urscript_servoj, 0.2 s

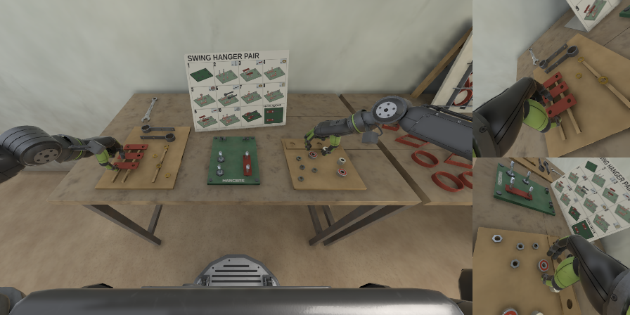R joints 96 69 -101 97 111 -52 -34, 491 -295 41, 1 -1 -100, 58 81 0, 40, tips 15 19 125, 24 74 126, 6 74 125, -10 41 66, -21 39 59. L joints 66 91 -71 118 65 -52 37, 436 403 38, 3 0 -100, -100 0 -3, 22, tips 15 -21 124, 15 -72 125, 6 -44 74, -10 -40 66, -21 -39 60. Torso joints 328. Base. Head 0 50. Camera 98 0 463, 64 0 -77, 0 -100 0
servoj([1.6795, 1.1971, -1.7708, 1.6932, 1.9349, -0.9016, -0.5965]) # right
rq_move(148) # right
set_thumb([0.015, 0.019, 0.125]) # right
set_index([0.024, 0.074, 0.126]) # right
set_middle([0.006, 0.074, 0.125]) # right
set_ring([-0.010, 0.041, 0.066]) # right
set_little([-0.021, 0.039, 0.059]) # right
servoj([1.1434, 1.5803, -1.2342, 2.0669, 1.1425, -0.9106, 0.6396]) # left
rq_move(197) # left
set_thumb([0.015, -0.021, 0.124]) # left
set_index([0.015, -0.072, 0.125]) # left
set_middle([0.006, -0.044, 0.074]) # left
set_ring([-0.010, -0.040, 0.066]) # left
set_little([-0.021, -0.039, 0.060]) # left
set_torso([0.328])
set_base([0.000, 0.000, 0.0000])
set_head([-0.0008, 0.8708])

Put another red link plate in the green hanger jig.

set_middle([0.006, 0.075, 0.125]) # right
set_ring([-0.010, 0.041, 0.065]) # right
servoj([1.1431, 1.5797, -1.2342, 2.0696, 1.1394, -0.9118, 0.6415]) # left
set_middle([0.006, -0.043, 0.073]) # left
set_little([-0.021, -0.039, 0.059]) # left
set_base([0.000, 0.000, 0.0001])
